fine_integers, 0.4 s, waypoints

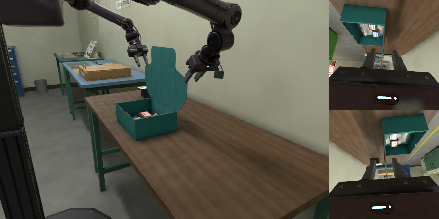R 550 -246 273, 1 71 -71, -100 1 0, 40. L 555 230 273, -1 -71 -71, 100 -1 0, 40. Base. Camera 32 -950 446, 46 82 -33, 87 -49 0
54991,-24572,27290,-17485,17696,7268,4001,55498,23006,27327,17740,17455,-7330,4042,0,0,0

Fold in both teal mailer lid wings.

54992,-21565,24133,-17487,17710,7292,3401,55496,19930,24184,17756,17461,-7344,3442,14,-18,-1
